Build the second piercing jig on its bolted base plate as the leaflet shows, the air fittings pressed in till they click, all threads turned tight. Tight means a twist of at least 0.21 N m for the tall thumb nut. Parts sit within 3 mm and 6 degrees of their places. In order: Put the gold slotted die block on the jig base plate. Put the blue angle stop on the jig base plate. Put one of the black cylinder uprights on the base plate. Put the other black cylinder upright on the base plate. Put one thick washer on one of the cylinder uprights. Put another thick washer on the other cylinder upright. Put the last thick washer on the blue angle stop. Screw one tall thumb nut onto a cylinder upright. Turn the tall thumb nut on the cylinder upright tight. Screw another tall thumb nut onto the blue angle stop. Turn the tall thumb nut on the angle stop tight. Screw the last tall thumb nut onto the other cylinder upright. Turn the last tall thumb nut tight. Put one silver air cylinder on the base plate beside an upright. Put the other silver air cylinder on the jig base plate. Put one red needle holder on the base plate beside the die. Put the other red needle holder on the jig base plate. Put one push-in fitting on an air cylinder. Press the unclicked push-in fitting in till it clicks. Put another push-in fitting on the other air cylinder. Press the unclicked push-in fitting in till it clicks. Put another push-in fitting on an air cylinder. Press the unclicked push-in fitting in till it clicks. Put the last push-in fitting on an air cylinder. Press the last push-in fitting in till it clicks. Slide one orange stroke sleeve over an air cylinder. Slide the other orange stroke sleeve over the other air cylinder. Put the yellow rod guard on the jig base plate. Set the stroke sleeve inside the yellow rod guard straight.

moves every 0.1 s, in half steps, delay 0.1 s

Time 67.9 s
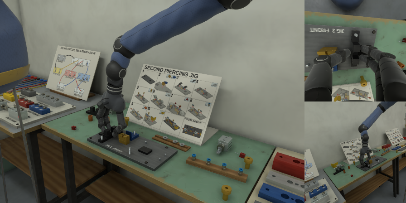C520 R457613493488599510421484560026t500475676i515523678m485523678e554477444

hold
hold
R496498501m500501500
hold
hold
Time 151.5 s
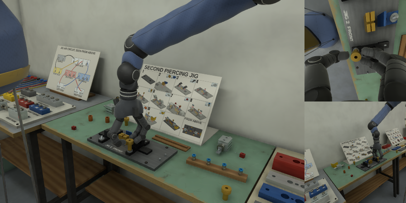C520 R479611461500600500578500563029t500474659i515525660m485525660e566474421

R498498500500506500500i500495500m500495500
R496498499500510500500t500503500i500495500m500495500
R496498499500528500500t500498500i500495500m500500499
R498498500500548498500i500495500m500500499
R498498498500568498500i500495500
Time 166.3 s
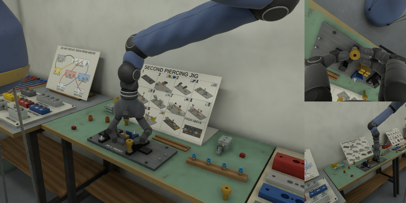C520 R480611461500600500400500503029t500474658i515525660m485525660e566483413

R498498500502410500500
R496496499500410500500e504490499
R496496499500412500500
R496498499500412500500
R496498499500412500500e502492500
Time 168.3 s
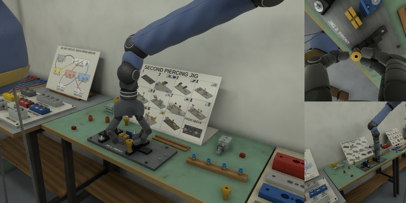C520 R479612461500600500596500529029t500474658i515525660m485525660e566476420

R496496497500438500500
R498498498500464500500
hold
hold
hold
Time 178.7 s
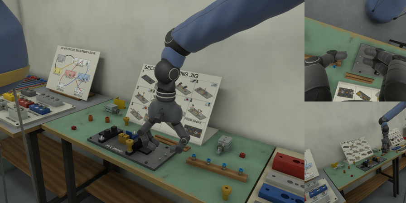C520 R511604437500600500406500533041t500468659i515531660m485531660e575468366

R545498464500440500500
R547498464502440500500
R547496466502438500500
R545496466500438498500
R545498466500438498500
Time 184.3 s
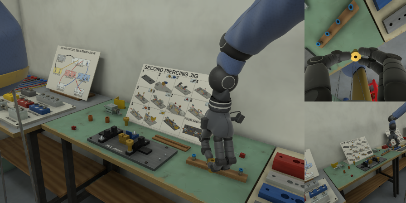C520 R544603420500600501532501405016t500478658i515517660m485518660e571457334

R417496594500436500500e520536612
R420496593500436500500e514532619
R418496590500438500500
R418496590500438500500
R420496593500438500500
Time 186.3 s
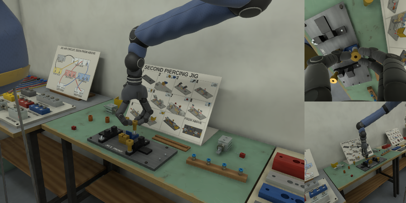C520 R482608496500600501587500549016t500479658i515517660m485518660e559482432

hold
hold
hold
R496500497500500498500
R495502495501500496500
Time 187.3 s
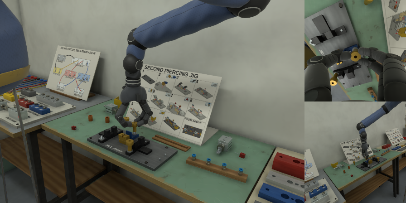C520 R481610496502600503587497548016t500478658i515517659m485518660e559482433

R498500498
R498502498
R498506500
R498508500
R498496498
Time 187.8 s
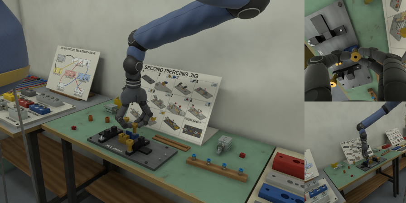C520 R482611496502600503587497548016t500478658i515516659m485518660e559483433

hold
hold
hold
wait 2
R498496498500522500500
R498496498500548500500
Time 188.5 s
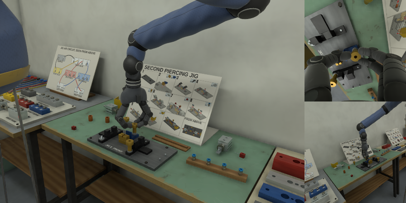C520 R482611496502600503589497546016t500478658i515516659m485518660e559483433

R498496498498570500500
R496496497498586500500
R496496497500592500500
R496498497500592500500e501512492
R496498497500594502500
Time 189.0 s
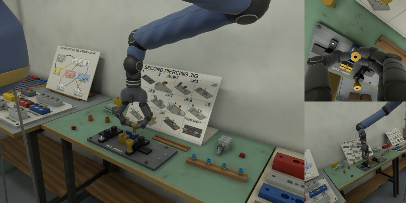C520 R482611496502600500596499474016t500478658i515517659m485518660e558486432

R496496497500594502500
R497498495500592500500
R495498495500592498500e501510492
R494498497500592498500
R494498497500592500500
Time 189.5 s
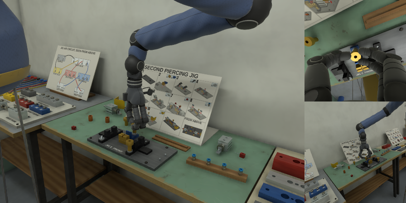C520 R482611496501600500540500408016t500478658i515517659m485518660e558489430

R494496497502592500500
R493498497500592498500e501512492
R492498499500594498500e498510498
R492496499500594500500e499510494
R492498499500592500500
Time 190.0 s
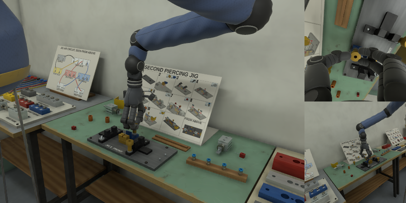C520 R482611495501600500453500412016t500478659i515516659m485517660e558493428

R494498499500592500500
R494496501500592498500
R494496501500592498500
R494498501502592498500e499510494
R494498501502594498500
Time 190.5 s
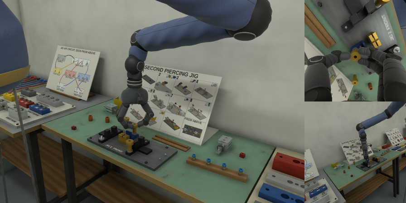C520 R482611495500600500402500480016t500478659i515516659m485517660e558496427

R494496501500594500500
R496498501500592500500i500496499m500493496
R496498501500592500500e499508496
R496496501500592500500
R496498501500592498500
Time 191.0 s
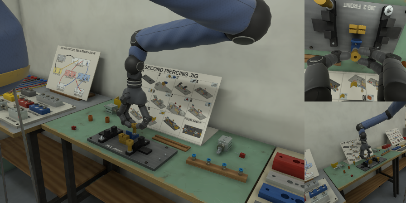C520 R482611495500600500423500564016t500478659i515516659m485517660e557499425

R496498501500594498500
R496498501502594498500
R498498502502592498500e499506494
R498498500500592500500
R498498500500590500500e501502496
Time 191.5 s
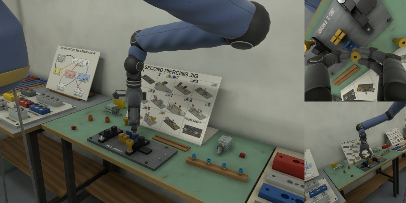C520 R482611495500600500502500600016t500478659i515516659m485517660e557502424

R498498500500580498500e504480509
R498498500500566498500e507458520
R498498500500538500500
hold
hold
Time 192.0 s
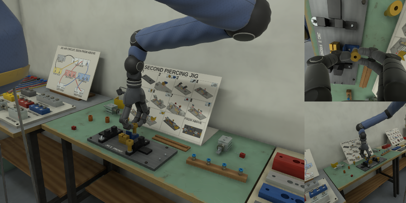C520 R482611496500600500557500582016t500478659i515516659m485517660e558497426

Rt500505498i500497499m500494497e501488506
R498498498500496498500t500502499i500499500m500498499e502478511
R498498498500486498500t500499500i500501500m500501500e504474511
R498498498500472500500t500498500i500502500m500502500
R498498498500446500500t500497500i500503500m500503500
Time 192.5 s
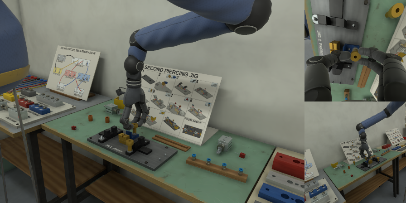C520 R482611495501600500550499587019t500477659i515517659m485519660e558493429

R498498498500422500500t500496500i500505500m500504500e501488504
R498496498500414500500t500496500i500507500m500506500
R496496499500412500500t500499500m500504500
R496498497498410500500t500501500e501490504
R498498498498410500500
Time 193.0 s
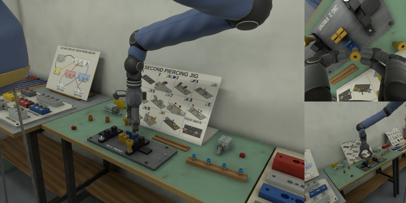C520 R482612495500600500476500597029t500472659i515524660m485525660e559490430

R500496500500412500500e504484503
R500496500500412502500
R498498500500412502500
R498498500500412500500e501488504
R498496500500412500500
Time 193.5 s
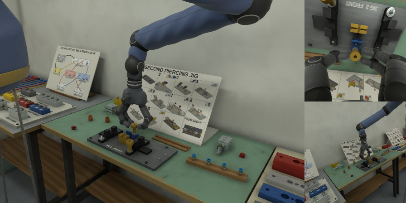C520 R482612495500600500411500545029t500474659i515525660m485525660e559486431

R498496500500410500500
R498498500500410500500e501484506
R498498500500412500500
R496496501500412500500
R496498499500412500500
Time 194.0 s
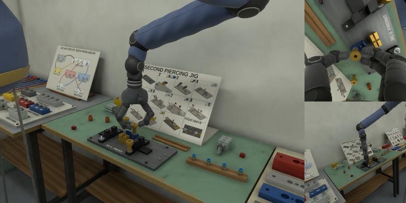C520 R482612495500600500408500461029t500474659i515525660m485525660e558482434

R498496500500412500500e501484506
R498498500500412500500
R496498499500412500500
R496496497500412500500e499486506
R498496500500412500500
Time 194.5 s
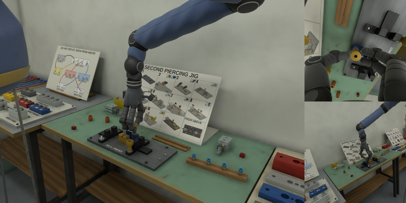C520 R482612496501600500470500405029t500474659i515525660m485525660e558479436

R496498499500414502500e500500498
R496498497500414502500
R498496498500412500500
R496496499500412500500
R496498499500412500500e499486508
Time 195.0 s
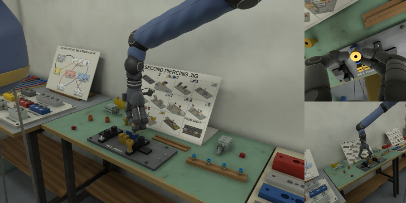C520 R482612496500600500552500415029t500474659i515525660m485525660e558477438

R496498497500412500500
R496496497500412500500
R499496496500412500500e499482506
R498498498500412502500
R496498497500410502500
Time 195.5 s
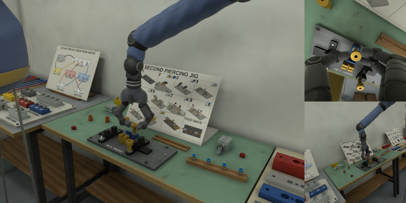C520 R481612495501600500599499484029t500474659i515525660m485525660e557472441

R498498498500412500500
R498498498500422500500e496484509
R498496498500436500500
R498496498500462500500
hold
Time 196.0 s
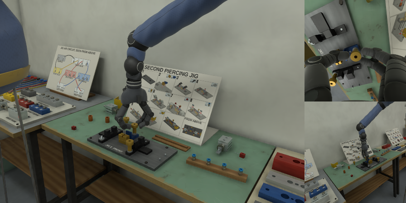C520 R481612495500600500585500553029t500474659i515525660m485525660e556468443

R498498498500498500500
hold
R496496499
hold
hold
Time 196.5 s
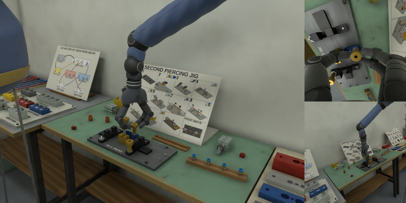C520 R481612495500600500583500555029t500474659i515525660m485525660e556468443

R498498500500502500500t500506500i500496501m500495500
hold
R498498498500506500500t500505500i500495500m500495500
R498498498500512500500t500498500i500495500m500495500
R498498500500528500500i500495500m500495500
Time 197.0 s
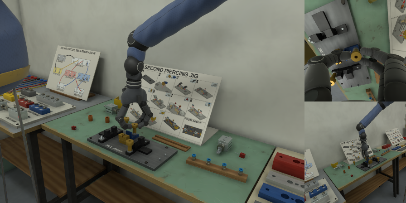C520 R481612495500600500585500552020t500478659i515521660m485520660e556468443

R498496500500548498500t500500499i500499499m500499499
R496496499500568498500t500505498i500498498m500497498
R496498499500584500500t500509496i500495497m500494496e504516489
R496498499500592500500i500494497m500493496
R498496500500592498500t500508496i500493497m500491496
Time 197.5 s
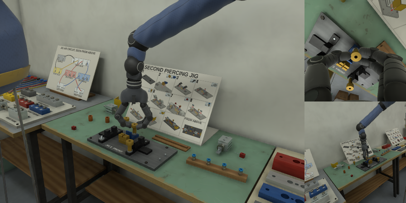C520 R481612495500600500599500485017t500479658i515518659m485518660e557472441

R498496500500592498500m500492497e504516489
R498496500500592498500
R498496500500590498500
R498496500500592498500e504512491
R498496500502592498500
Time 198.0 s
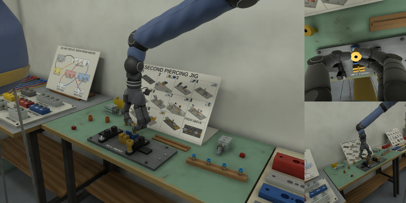C520 R482612496500600500558499418016t500479658i515518659m485517660e557476438

R498496500500592498500
R498496498500592500500
R498496498500592500500e505516485
R498496498500592498500
R496496497500590498500
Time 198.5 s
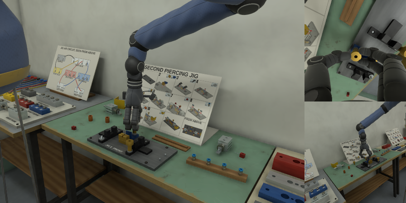C520 R482612496500600500472500404016t500479658i515517659m485517660e558480436

R496496497500590498500e502514490
R496496497500592498500
R496496497500592498500e501512492
R496496497500592500500
R496496497500592500500
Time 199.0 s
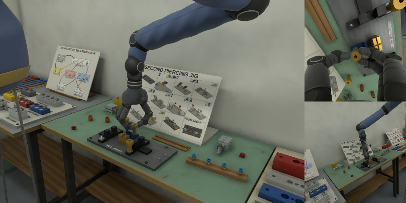C520 R482612496500600500408500461016t500478658i515517659m485517660e558484433

R496496497500592498500e501510492
R496496497500592498500
R494496497500592498500
R494496497500590498500
R494496497500590500500e502510490
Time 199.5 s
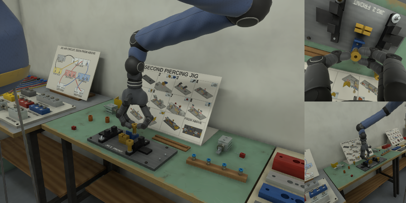C520 R482612495500600500412501547016t500478658i515517659m485517660e558488431

R494496497500592500500
R494496499500592498500
R494496499500592498500e501508494
R494496499500592498500
R494496499500590498500
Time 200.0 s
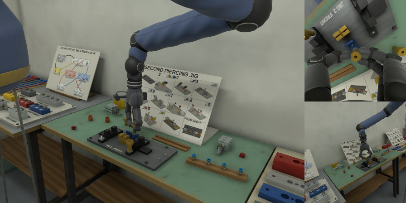C520 R482612495500600500482500598016t500478658i515517659m485517660e558491429

R494494499500588498500
R494494499502580500500
R494496499502566500500e501504492
R494496499500538498500
hold
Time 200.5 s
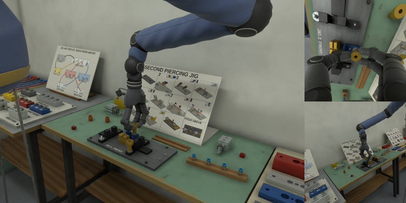C520 R482612495500600500552500585016t500479658i515517659m485517660e558494428

R496494499500500500500
R496494499
Rt500507497i500495498m500495498
Rt500502499i500498499m500498499
R496496499500496500500t500499500i500501500m500501500
R496496499500486500500t500498500i500502500m500502500
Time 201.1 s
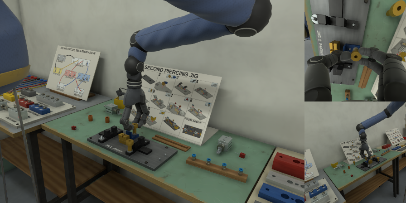C520 R482612495500600500553500584017t500478658i515518660m485518660e558494428

R496496499500472500500t500497500i500503500m500503500
R496496499500446500500t500496500i500504500m500504500
R498496500500422500500i500505500m500505500
R500498500500412500500m500504499e504486503
R500498498500410500500i500502500
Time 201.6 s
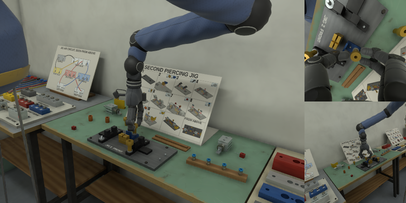C520 R482612495500600500499500600028t500474658i515524660m485524660e558492429

R498496498500412500500
R498496498500412500500e504486503
R498496500500412500500
R498498500500412500500m500499500
R498498500500412502500
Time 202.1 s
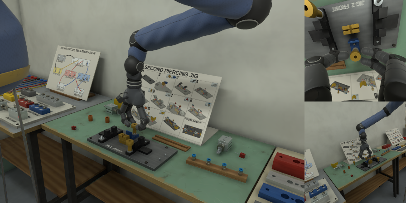C520 R482612495501600500429500570029t500473658i515525660m485525660e558489430

R500496502500412502500e501484504
R500496500500412500500
R498498500500412500500
R496498499500412500500
R498496500500412500500e500484508
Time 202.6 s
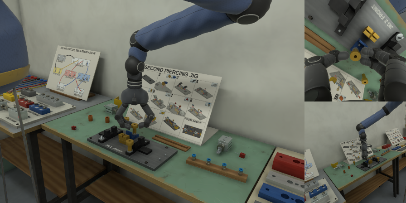C520 R482612495500600500400500492029t500473659i515525660m485524660e558486432

R498496500500412500500
R496496499500410500500
R496496499500412500500e499486508
R496498499500412500500
R496498499500412500500
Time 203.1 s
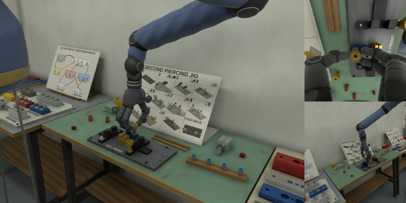C520 R482612496501600500441500419029t500473659i515525660m485524660e558482435

R498498500500412500500
R498496500500412502500e499486506
R496496497500412502500
R496496497500412500500
R496496497500412500500e499484508
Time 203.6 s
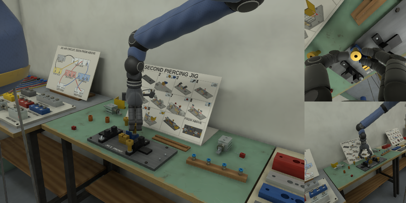C520 R482612496500600500523500403029t500473659i515525660m485524660e558479437

R496498497500412500500
R496496499500412500500
R496498497500412500500e499484508
R496498497500412502500
R498496498500412502500
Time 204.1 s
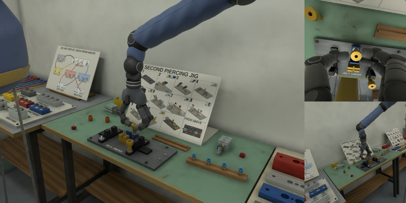C520 R481612496501600500589499454029t500473659i515525660m485524660e557474440

R498496498500412500500
R498496498500412500500e496484509
R498496498500414500500
R498498498500422500500
R498498498500438500500e499484506
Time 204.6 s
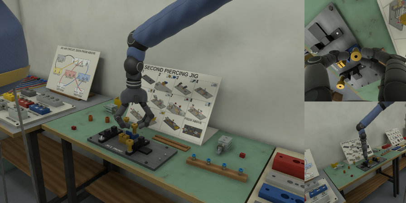C520 R481612495501600500593499536029t500473659i515525660m485524660e556470442

R498496498500464500500
hold
hold
hold
R498498500500502500500t500505500i500495500m500496501
R498498500500504500500
